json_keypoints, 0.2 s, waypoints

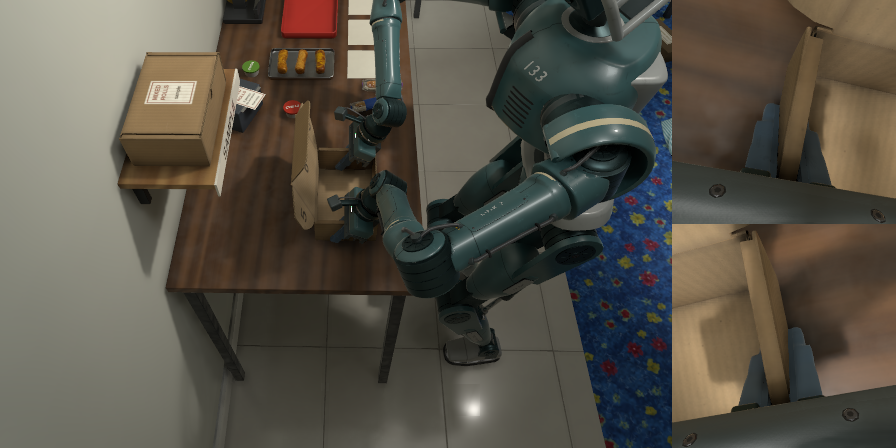R 451 -91 25, 53 0 -85, -1 -100 0, 9. L 462 120 24, 52 -1 -86, -1 -100 0, 10. Base. Camera 442 764 1078, 2 -54 -84, -100 0 -2
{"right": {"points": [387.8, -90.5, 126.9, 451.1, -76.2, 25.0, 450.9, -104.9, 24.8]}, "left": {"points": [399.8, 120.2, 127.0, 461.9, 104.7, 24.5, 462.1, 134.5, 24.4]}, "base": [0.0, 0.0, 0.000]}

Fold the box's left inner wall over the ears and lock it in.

{"right": {"points": [389.1, -91.2, 125.3, 454.4, -79.7, 24.5, 454.1, -103.7, 24.5]}, "left": {"points": [392.1, 121.8, 105.3, 457.3, 106.2, 4.8, 457.6, 135.4, 4.7]}, "base": [0.1, -0.1, 0.000]}
